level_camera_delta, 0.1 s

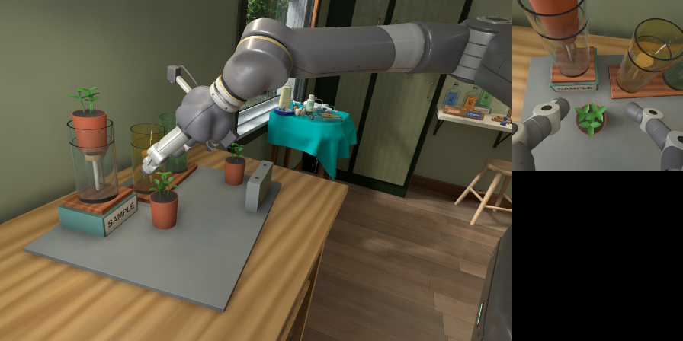R -149 256 578, -61 76 22, 35 0 94, 70, tips 0 -48 176, 30 124 157, 0 45 178, -30 124 157. Camera 413, 4 42 91, 99 -10 0

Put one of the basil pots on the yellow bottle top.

R502508489500499500501t500500500i500500500m500500500r500500500
